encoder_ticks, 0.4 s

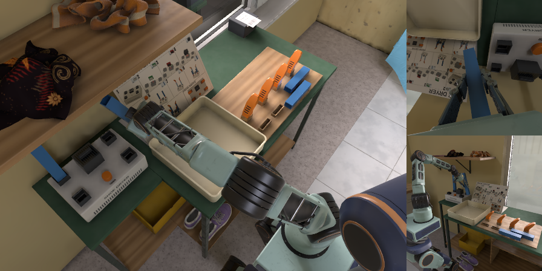R joints -57 35 -57 96 22 29 -19, 672 92 235, 59 -18 -79, -19 92 -34, 35. Torso joints 314. Base. Camera 96 402 1095, 36 -41 -84, -75 -66 0
1399,2451,1400,3144,2298,2378,1835,35,314,0,0,2048

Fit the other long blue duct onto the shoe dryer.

1507,2512,1501,3010,2423,2347,1914,24,314,0,0,2048
